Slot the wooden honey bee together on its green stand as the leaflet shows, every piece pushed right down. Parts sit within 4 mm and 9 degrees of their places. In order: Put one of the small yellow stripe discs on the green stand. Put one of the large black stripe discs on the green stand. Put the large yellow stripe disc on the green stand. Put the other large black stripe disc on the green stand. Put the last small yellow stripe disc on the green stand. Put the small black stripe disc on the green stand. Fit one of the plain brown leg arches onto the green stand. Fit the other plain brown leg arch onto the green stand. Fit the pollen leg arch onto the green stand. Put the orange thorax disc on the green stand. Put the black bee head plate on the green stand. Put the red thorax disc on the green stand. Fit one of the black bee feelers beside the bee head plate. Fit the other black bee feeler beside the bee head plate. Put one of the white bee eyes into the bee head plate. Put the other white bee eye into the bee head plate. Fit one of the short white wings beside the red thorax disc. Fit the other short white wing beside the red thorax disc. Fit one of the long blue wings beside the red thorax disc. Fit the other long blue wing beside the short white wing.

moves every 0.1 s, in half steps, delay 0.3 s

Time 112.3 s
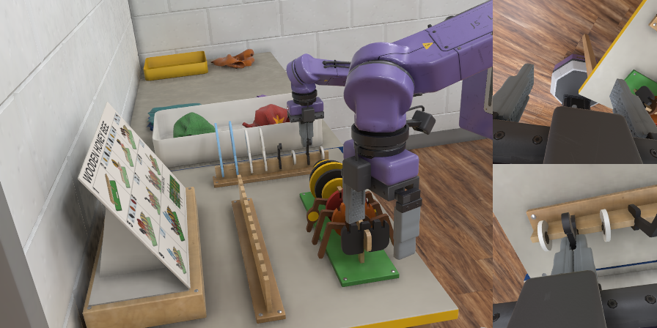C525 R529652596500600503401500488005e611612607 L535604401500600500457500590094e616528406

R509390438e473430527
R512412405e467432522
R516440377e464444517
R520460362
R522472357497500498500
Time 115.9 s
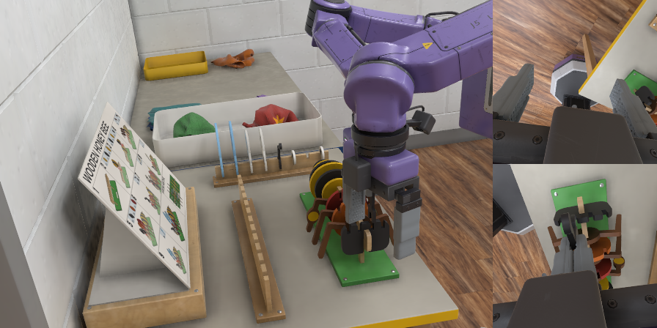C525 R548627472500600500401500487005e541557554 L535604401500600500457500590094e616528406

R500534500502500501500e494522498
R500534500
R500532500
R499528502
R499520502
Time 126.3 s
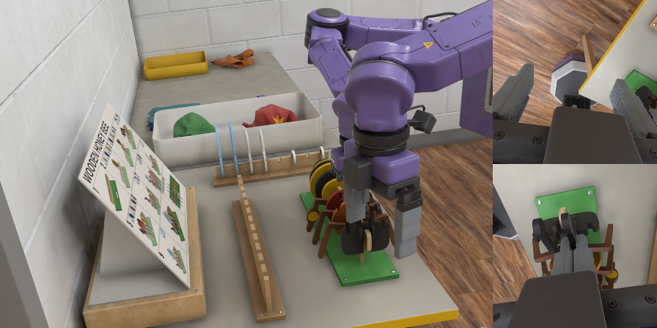C525 R542636470498600499401498488005e540564553 L535604401500600500457500590094e616528406

R499502502501500498510
R499500502501500498508
R500496500
hold
R503492500
R502466501
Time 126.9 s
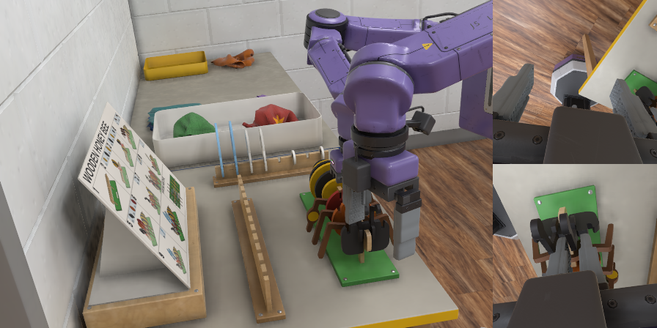C525 R541637471499600499401499488013e540564553 L535604401500600500457500590094e616528406

R500436510
R499426543498500499500e516474554
R499438581497500500500
R500468615496500499500
R500494632496500499506
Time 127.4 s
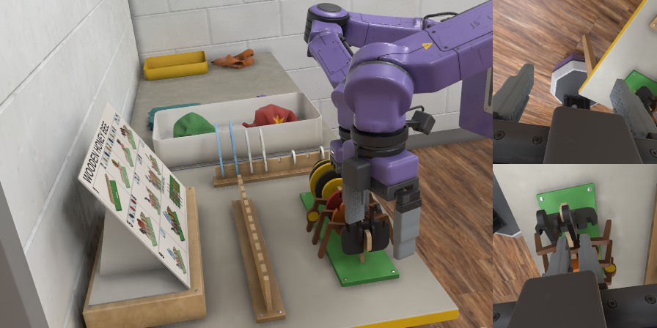C525 R542630471499600499401499488013e540561554 L535604401500600500457500590094e616528406

R500514638497500498500
R502522639497500498500e577554638
R503526638496500499500
R502526639496500499500
R501526641496500499500
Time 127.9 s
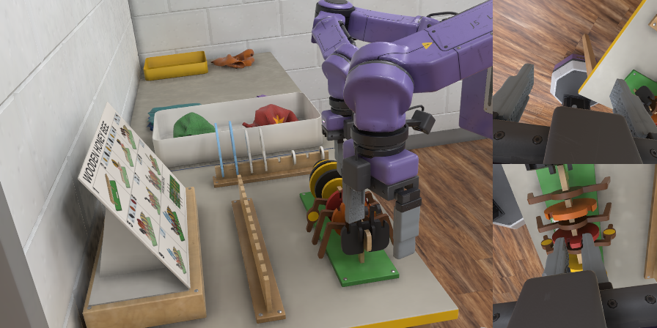C525 R541625496500600496401499488019e548562578 L535604401500600500457500590094e616528406

R501526641497500498500
R502526639497500498500
R502526639498500499500
R502526639497500500500
R501526641497500500500
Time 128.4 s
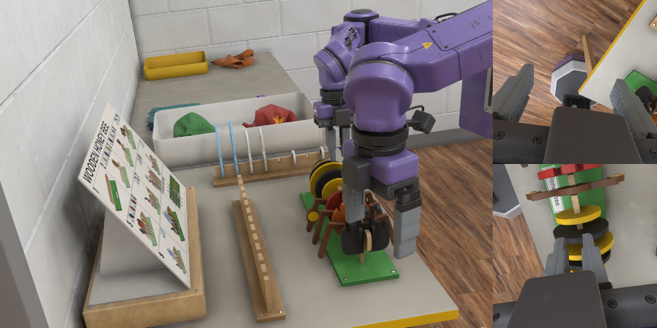C525 R540630524500600491401499488019e571575604 L535604401500600500457500590094e616528406

R502526642496500499500
R502526642
R502526642497500498500
R501526641497500498500
R501528641496500499500
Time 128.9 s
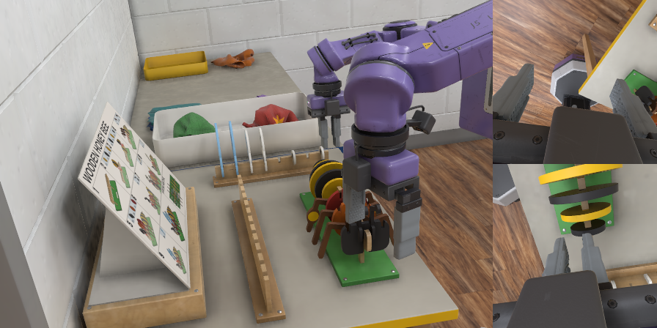C525 R540635553501599488401499488019e600586615 L535604401500600500457500590094e616528406

R501528641
R500536638497500500500
R502548629497500500500e528530487
R502564604498500499500e518536487
R502574575
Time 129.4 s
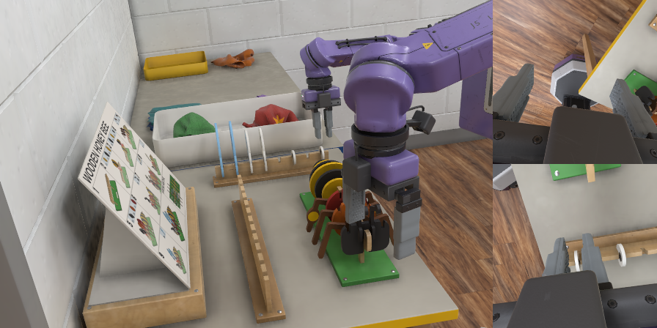C525 R540641582502599484401500488019e618593614 L535604401500600500457500590094e616528406

R502568542
R499552520
R501534506
R502520501
R502512501
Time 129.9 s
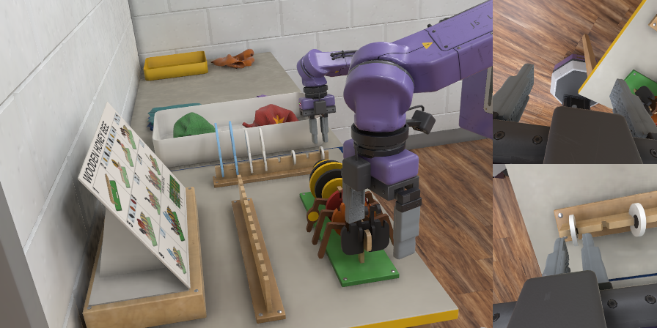C525 R539654600502598483401500487019e622599612 L535604401500600500457500590094e616528406

hold
hold
hold
R500500500500500500481
hold
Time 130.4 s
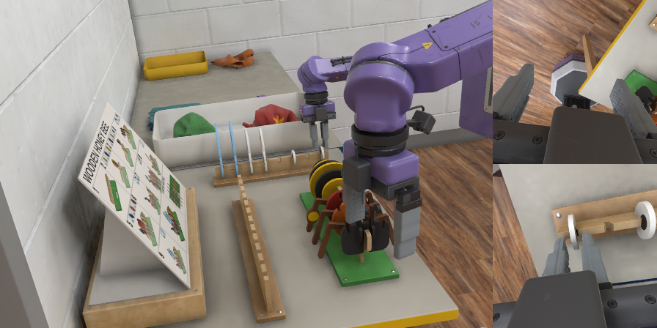C525 R540657600502599483401500488019e622600611 L535604401500600500457500590094e616528406

hold
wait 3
R500466500
R501430496e501476508
R502400478e501466511
R505392455
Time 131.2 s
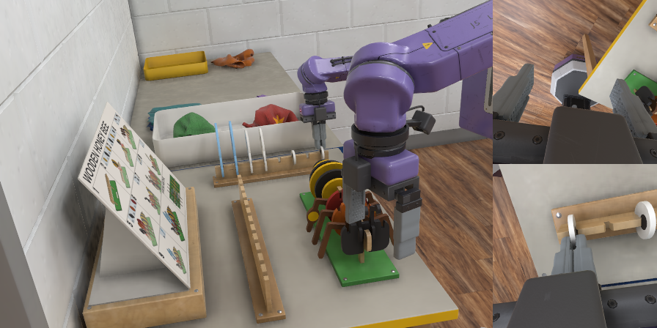C525 R540657600502599483401500488005e622600611 L535604401500600500457500590094e616528406

R508406422
R511428393
R512452372498500499500
R514468363e468480508
R514476360
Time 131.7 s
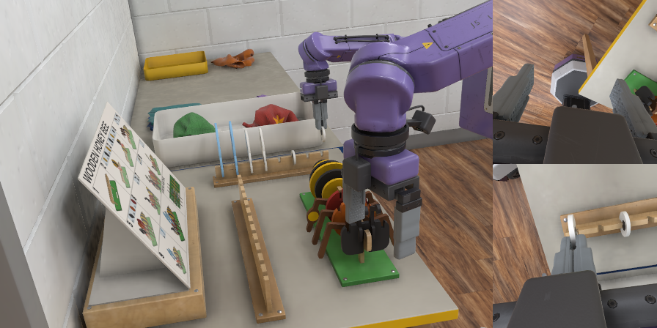C525 R540638592502599484401500488005e622594613 L535604401500600500457500590094e616528406

R515480359
R515480359
R515480359
R515480359
R515480359
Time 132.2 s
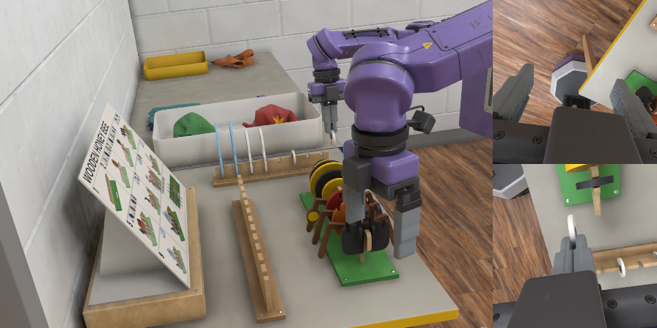C525 R543632564502599484401500488005e615588615 L535604401500600500457500590094e616528406

R515480359
R515480359
R514480358
R514480358
R514480358
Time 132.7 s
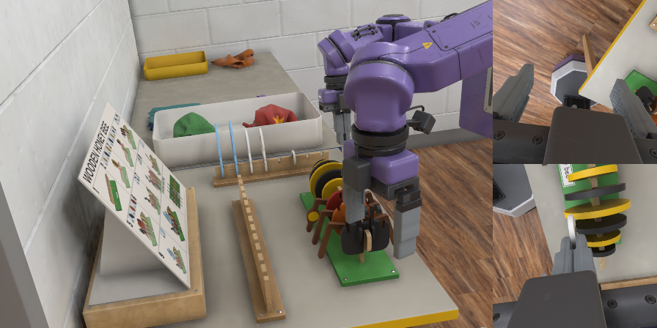C525 R547628535502599484401500488005e594582614 L535604401500600500457500590094e616528406

R515480359
R515480359
R515480359
R514488358
R513502362e419468367
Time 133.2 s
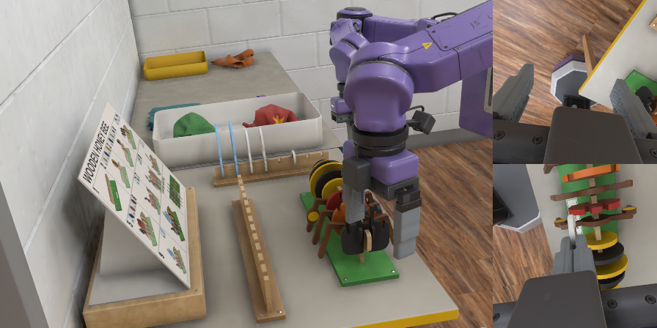C525 R550624506502599484401500488005e565572600 L535604401500600500457500590094e616528406

R511528386
R508550417
R505554453
R502546478
R501532493
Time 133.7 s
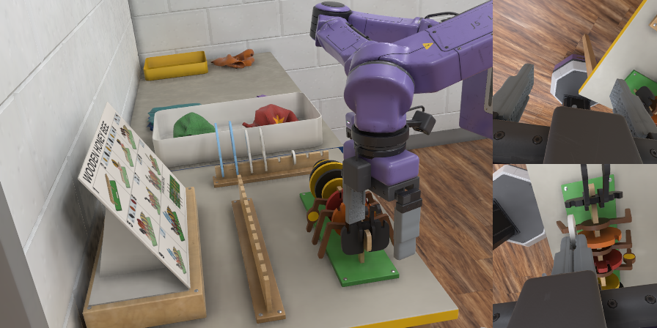C525 R553624479502599484401500488005e546563573 L535604400500600500457500590094e616528406

R500520497
R500512500
hold
hold
R500500500
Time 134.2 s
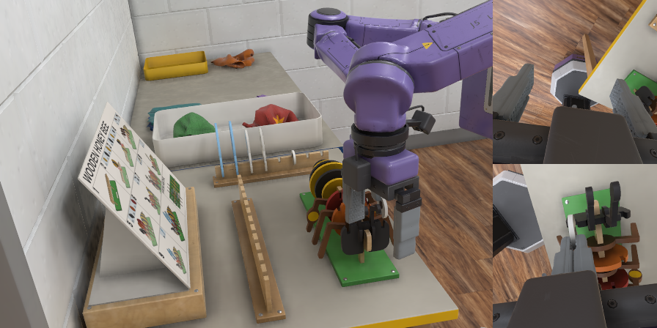C525 R553632475502598483401500488005e542566567 L535604401500600500457500590094e616528406

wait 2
R498508499
R498516499500500497500
R498528499e497520498
R498534499e497524495
R500536500
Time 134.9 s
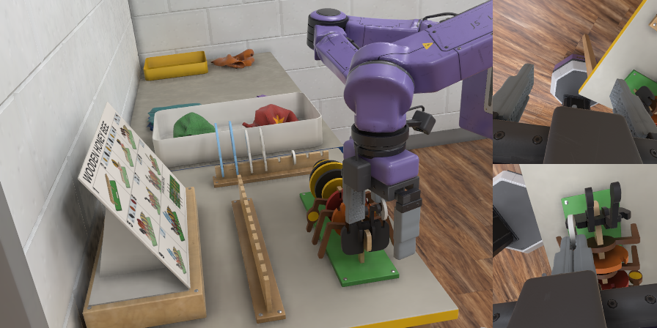C525 R553633475502598483401500488005e542566567 L535604401500600500457500590094e616528406

R500538500
R500540500
R500538500
hold
hold
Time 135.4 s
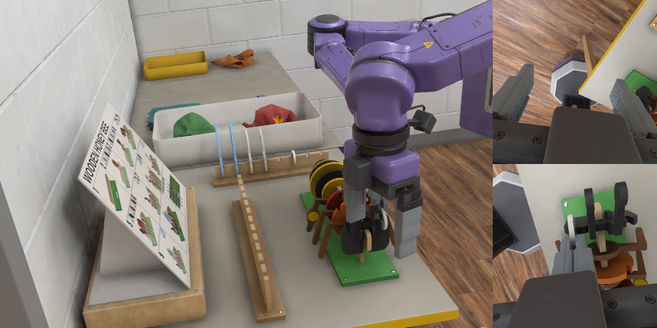C525 R553639474503598482401501488005e542570566 L535604401500600500457500590094e616528406

R497512500
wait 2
R497506500
R497502500502500501510
R497500500502500501506
hold
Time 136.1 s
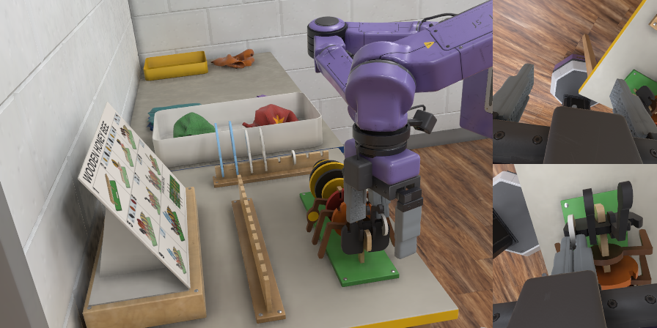C525 R553642474503598482401501488005e542571566 L535604401500600500457500590094e616528406

hold
R503492500
R503464500
R500430500e505472509
R498396503e510456516
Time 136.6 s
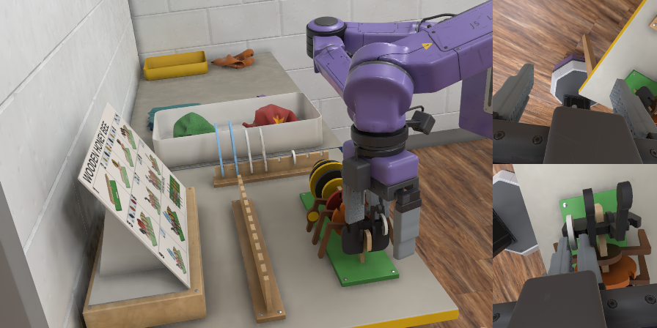C525 R553642474503598482401501488011e542571566 L535604401500600500457500590094e616528406

R497382513e516452525
R488396547e529462556
R480426583e544486589
R470466614e560514614
R466498629501500498508e571538620
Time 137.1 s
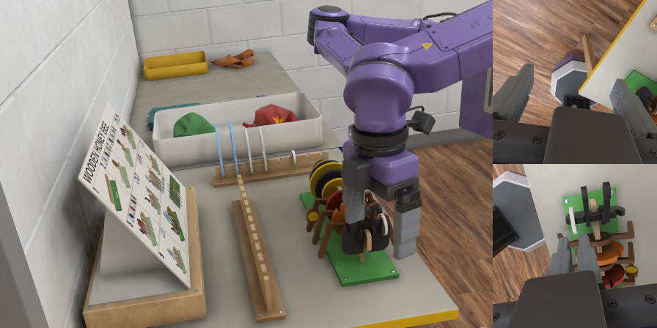C525 R553625476502598482401500488011e543565568 L535604401500600500457500590094e616528406

R465518633
R466526636
R466530636
R466532636
R466532636
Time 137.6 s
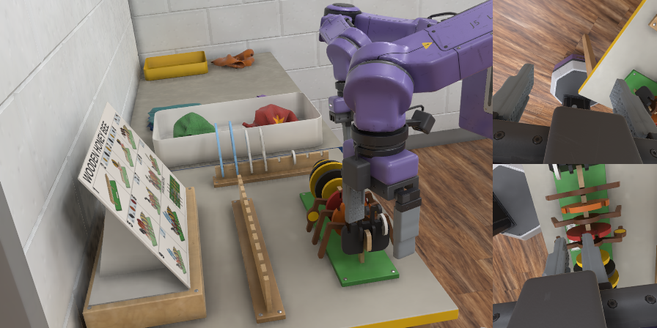C525 R546620499503598482401500488019e555567589 L535604401500600500457500590094e616528406

R466532636
R466532636502500501500
R466530636
R465530638
R465532638
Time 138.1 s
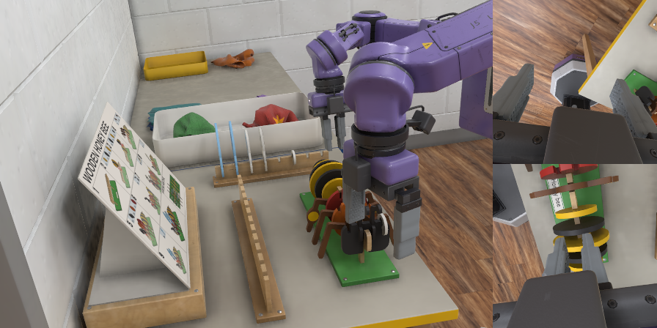C525 R538626527503598482401501488019e577576608 L535604401500600500457500590094e616528406

R465532638
R465532638
R466530639
R466532639
R466532636
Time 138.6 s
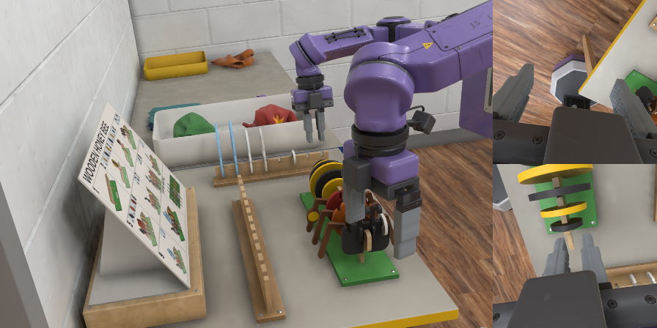C525 R530632555502598482401500487019e595583614 L535604401500600500457500590094e616528406

R467536635
R466548629
R471564617
R479580588
R487586558
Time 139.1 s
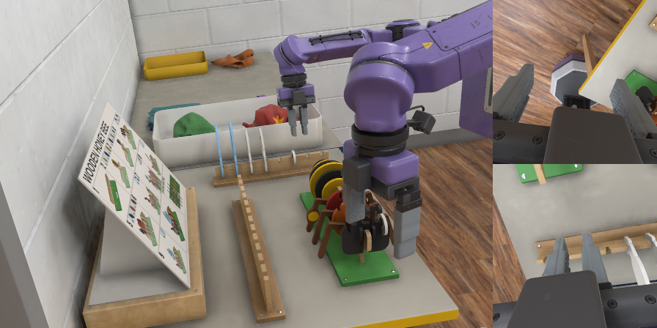C525 R523638583503598482401500487019e602586615 L535604401500600500457500590094e616528406

R494576531503500502500
R497556513
R500536503
R500522500
hold
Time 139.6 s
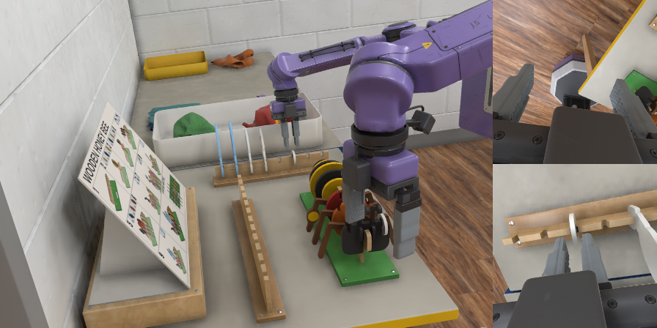C525 R519654597503598482401500487019e600588615 L535604401500600500457500590094e616528406

hold
hold
hold
R501500498500500500481
hold
hold
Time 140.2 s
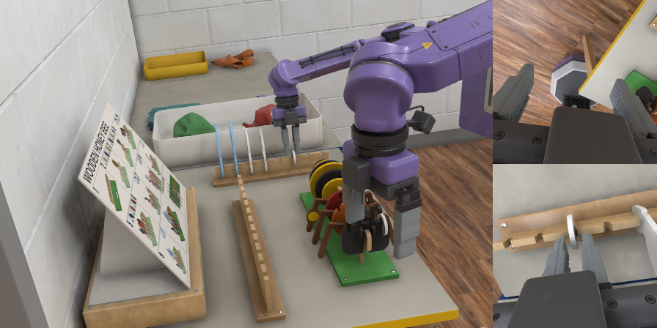C525 R518657597502599483401500487019e600588615 L535604401500600500457500590094e616528406

hold
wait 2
R500466500
R500432497
R503400480
R506390457
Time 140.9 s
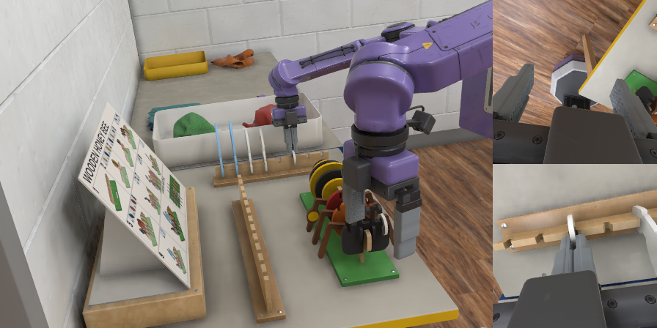C525 R519657597502599483401500487005e600588615 L535604401500600500457500590094e616528406

R511406422
R512428395
R515452374
R516468364
R518476361498500499500
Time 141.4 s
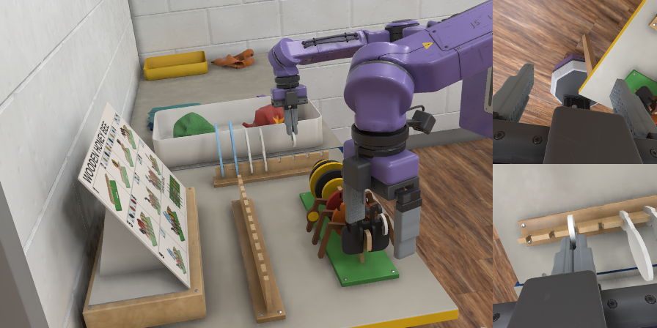C525 R519640591501599483401499488005e601586615 L535604401500600500457500590094e616528406

R519480360
R519480360
R518480358
R517480360
R517480360498500499500
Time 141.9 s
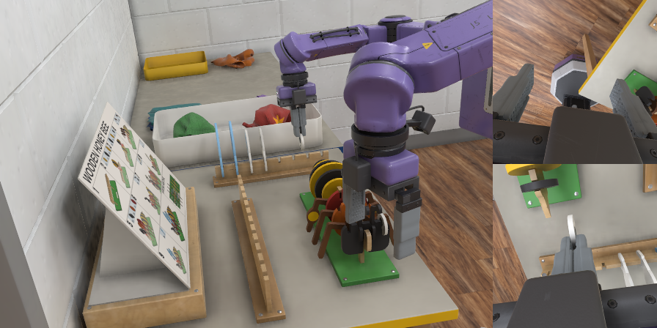C525 R523632564502599484401500488005e595582614 L535604401500600500457500590094e616528406

R517478360
R518478361
R517478360
R518480361
R517480360
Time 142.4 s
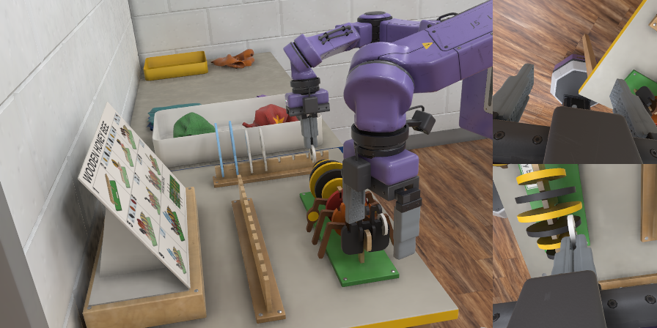C525 R527628535502599483401500488005e579577609 L535604401500600500457500590094e616528406

R517480360
R517478360
R517480360
R517488360e428470384
R516502364
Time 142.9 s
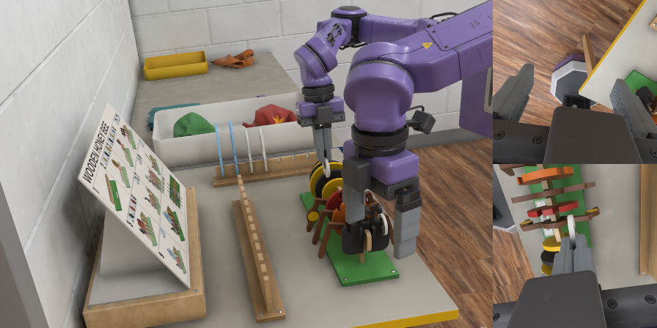C525 R531624506503599483401501488005e559569594 L535604401500600500457500590094e616528406

R513528388
R509548418
R505554453
R501546480
R499534494
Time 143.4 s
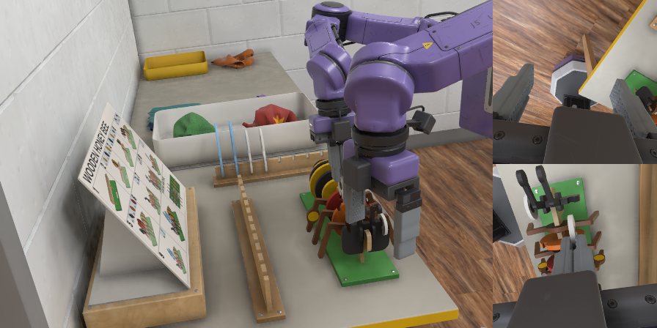C525 R535623478503599484401501488005e544563570 L535604401500600500457500590094e616528406

R497522500
hold
hold
R500500500
hold
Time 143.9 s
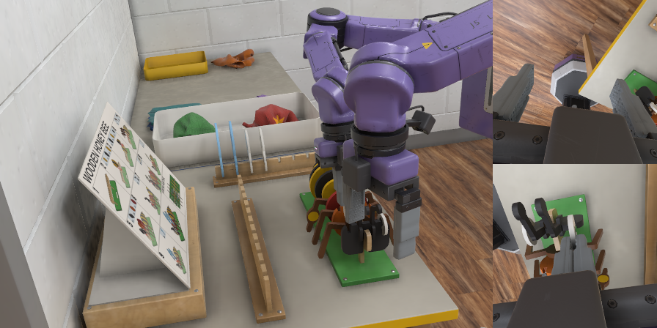C525 R536632472503598483401500488005e542565564 L535604401500600500457500590094e616528406

hold
R502504501
R503508500499500502500
R503514500
R502518501499500504500e499516502
R502526501e499516502
R500532500e499516502
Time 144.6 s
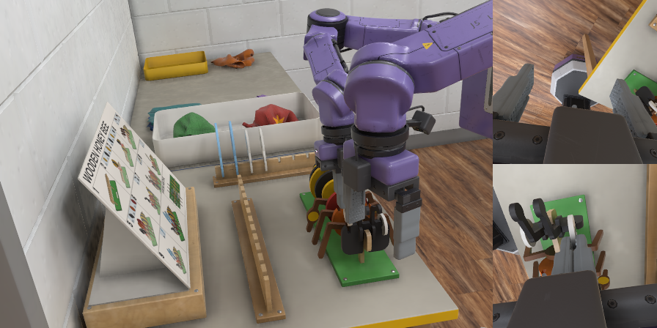C525 R536633472502598482401500488005e542566565 L535604401500600500457500590094e616528406

R502536501e498514499
R502538501e497518495
R502538501
R502538501
R502530501
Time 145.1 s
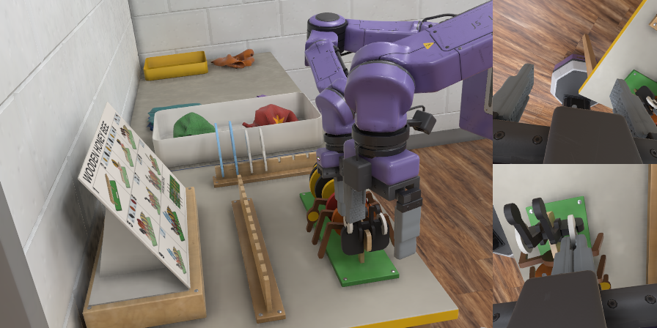C525 R536638472500598481401497488005e542568565 L535604401500600500457500590094e616528406

hold
hold
hold
hold
hold
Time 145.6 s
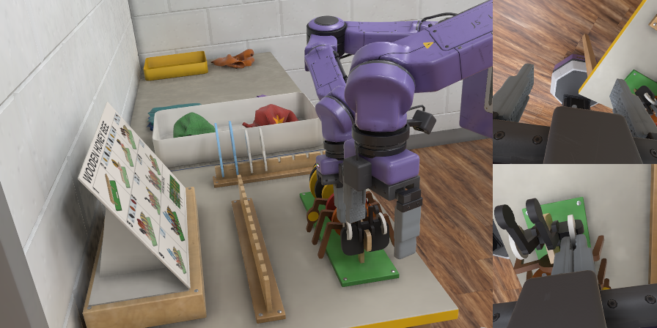C525 R536641472500598481401497488005e541570565 L535604401500600500457500590094e616528406

R503506502
R502498501
R502496501
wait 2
R502498501500500500510
R502498501500500500506
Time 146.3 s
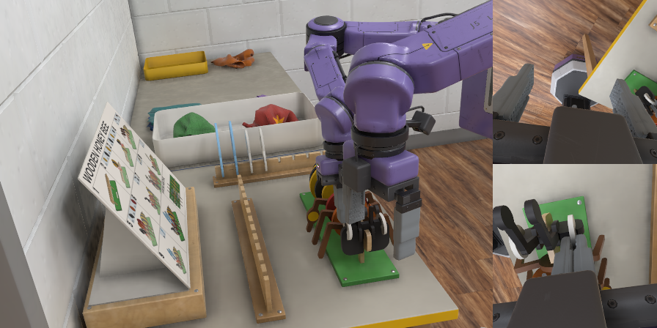C525 R536641472500598482401498488005e541570564 L535604401500600500457500590094e616528406

hold
hold
R500494500
R500464500
R500428500
R497394508e512456517
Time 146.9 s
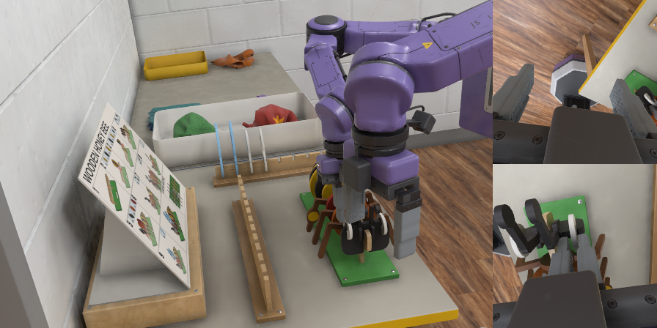C525 R536641472500598482401498488011e541570564 L535604401500600500457500590094e616528406

R493380522503500500500e516456525
R483402560508500499500e524466544
R472438600516500500508e531478563
R462478628520500501500e537498578
R459504641522500502500e541514581
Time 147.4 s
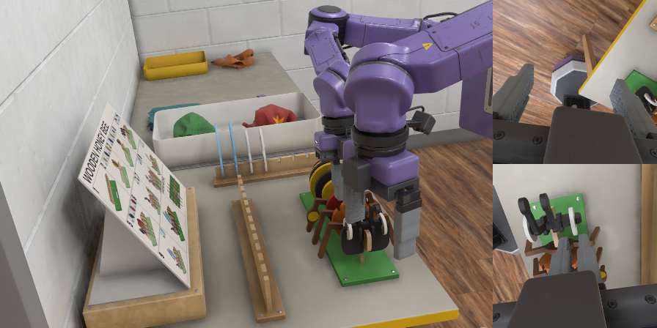C525 R535626474500598482401498488011e543564567 L535604401500600500457500590094e616528406

R458520646524500501500e542522576
R458526646524500501500e546522574
R458528646524500501500e546526567
R458528646524500501500e549526564
R458528646524500501500e548532559
